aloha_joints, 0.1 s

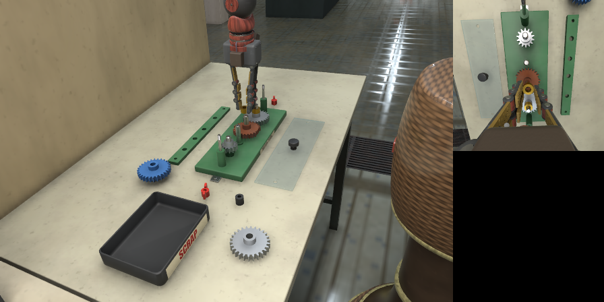R joints -4 28 33 87 0 30 -96, 610 42 118, 1 0 -100, 98 19 1, 23. Torso joints 351. Base. Camera 83 808 571, 52 -65 -55, -81 -58 -8
[-0.073, 0.496, 0.574, 1.525, -0.004, 0.532, -1.682, 0.18, 0.351, 0.000, 0.000, 0.000]

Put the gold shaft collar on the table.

[-0.066, 0.530, 0.530, 1.459, -0.003, 0.613, -1.689, 0.12, 0.351, 0.000, 0.000, 0.000]
